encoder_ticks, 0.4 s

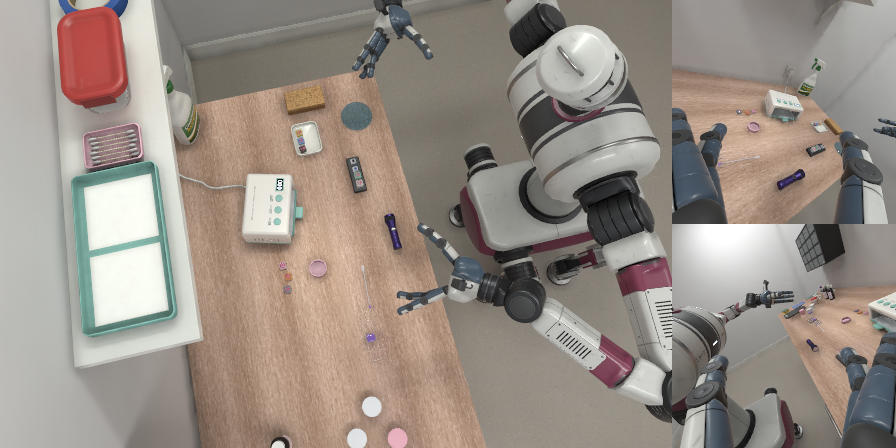R joints 145 100 55 117 -10 -64 23, 479 -283 245, 14 99 -7, 90 -15 -41, 126, tips 0 -76 145, 23 102 130, 0 74 147, -23 102 130. L joints 161 91 44 144 45 22 -22, 580 214 250, 77 -59 -26, -49 -80 36, 126, tips 0 76 145, 23 -103 129, 0 -74 147, -23 -103 129. Torso joints 78. Camera 793 472 1360, -6 -32 -94, -97 23 -2
3701,3187,2674,3375,1933,1323,2310,126,0,-76,145,23,102,130,0,74,147,-23,102,130,3881,3084,2548,3682,2558,2295,1798,126,0,76,145,23,-103,129,0,-74,147,-23,-103,129,78

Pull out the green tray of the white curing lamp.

3684,3170,2635,3420,1973,1465,2309,105,0,-62,145,23,103,129,0,60,146,-23,103,129,3881,3084,2548,3682,2557,2295,1799,126,0,76,145,23,-103,129,0,-74,147,-23,-103,129,78
